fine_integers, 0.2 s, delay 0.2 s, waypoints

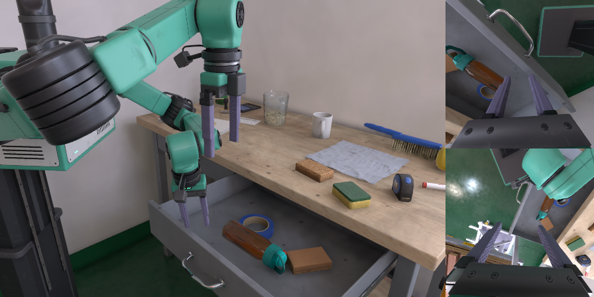R 426 -80 416, 0 0 -100, 45 89 0, 80. L 345 43 141, 9 15 -99, -99 -7 -10, 40. Camera 479 -656 648, -8 92 -39, 100 9 -1
42618,-7989,41565,-7204,-30542,-19,7986,34477,4328,14072,-21857,20129,520,4000

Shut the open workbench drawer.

42682,-8076,41558,-7407,-30551,-24,8000,27522,4071,11590,-14123,24550,1805,0
